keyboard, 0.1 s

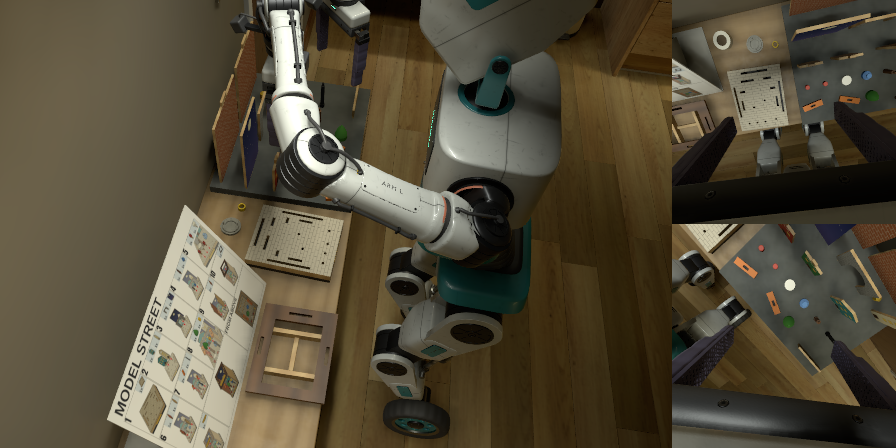R 62 921 1094, 0 100 0, -56 0 83, 128. L -51 888 886, 0 100 0, 20 0 98, 128. Base. Camera 1207, 5 82 57, 100 -6 0

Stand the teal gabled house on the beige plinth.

B 0 0 2.2
